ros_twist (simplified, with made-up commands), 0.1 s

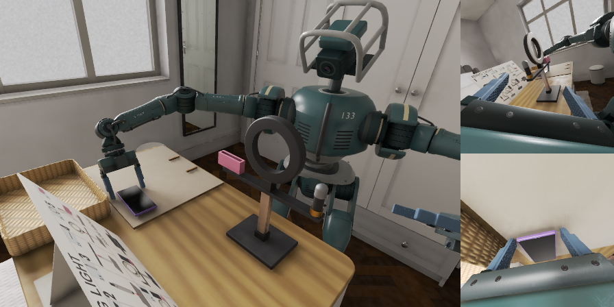R 482 -540 824, 18 44 -88, -92 39 1, 89. L 460 212 1004, 4 -100 9, -84 -8 -53, 110. Base. Camera 995 42 1334, -82 -35 -45, -42 91 4

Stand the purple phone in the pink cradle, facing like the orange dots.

right_twist: {linear: {x: -0.001, y: -0.001, z: 0.060}, angular: {x: -0.06, y: -0.03, z: 0.09}}
right_gripper: {position: 0.089}
left_twist: {linear: {x: 0.000, y: 0.000, z: 0.000}, angular: {x: 0.00, y: 0.00, z: 0.00}}
left_gripper: {position: 0.110}
cmd_vel: {linear: {x: 0.000, y: 0.000}, angular: {z: 0.00}}
